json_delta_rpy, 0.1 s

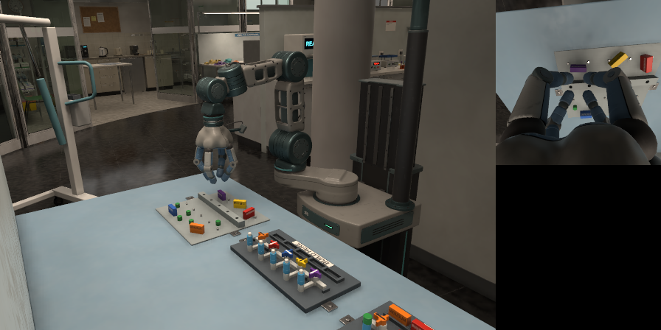R 446 -118 85, 0 0 -100, 74 68 0, 32, tips 0 -25 157, 25 0 158, 0 25 158, -25 0 157. Base. Camera 928 916 502, -47 -82 -32, -86 51 -3

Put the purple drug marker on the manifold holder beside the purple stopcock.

{"arm": {"position": {"x": -5.6, "y": 0.3, "z": -9.1}}}
